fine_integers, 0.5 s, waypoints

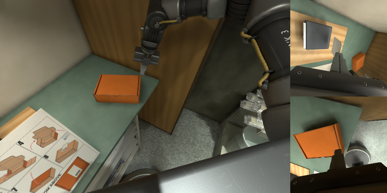R 600 -117 956, 6 20 -98, -26 -94 -21, 0. L 427 611 1010, 42 -38 -82, 60 -56 57, 0. Base. Camera 122 -17 1392, 59 -14 -80, -23 -97 0
60041,-11736,95639,-29045,4000,-490,0,42724,61114,100982,23520,10294,3284,8,0,0,0

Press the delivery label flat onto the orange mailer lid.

64656,-7456,92397,-29055,3989,-479,0,47336,47696,101310,22986,11541,3671,2,1,-2,0
